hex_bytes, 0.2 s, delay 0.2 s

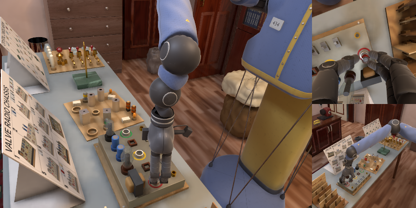R 46 556 484, 0 100 -6, 10 -6 -99, 22, tips 0 -23 176, 15 21 178, -15 21 178. Base. Camera 651, 4 55 83, 100 -8 0

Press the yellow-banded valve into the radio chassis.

8048056C6800800800D9C800800800800800800800800800800800800
